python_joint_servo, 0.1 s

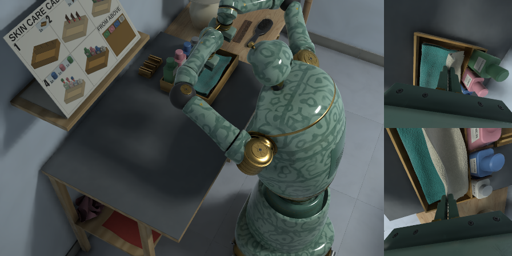R joints 137 60 -100 117 -116 109 -70, 529 -276 127, 18 1 -98, 98 0 18, 4. L joints 129 -4 -89 84 129 -110 34, 528 -98 127, 25 -1 -97, 97 0 25, 4. Torso joints 123. Base. Camera -58 1092 1481, 28 -54 -79, -89 -47 1
right.servo_j([2.396, 1.053, -1.743, 2.035, -2.021, 1.910, -1.213])
right.gripper.move(0.004)
left.servo_j([2.246, -0.068, -1.557, 1.472, 2.250, -1.919, 0.590])
left.gripper.move(0.004)
torso.move(0.123)
base.move(0.000, 0.000, 0.000)

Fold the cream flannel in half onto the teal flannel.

right.servo_j([2.381, 1.093, -1.737, 2.113, -2.053, 1.878, -1.159])
right.gripper.move(0.000)
left.servo_j([2.249, -0.061, -1.573, 1.550, 2.191, -1.889, 0.645])
left.gripper.move(0.000)
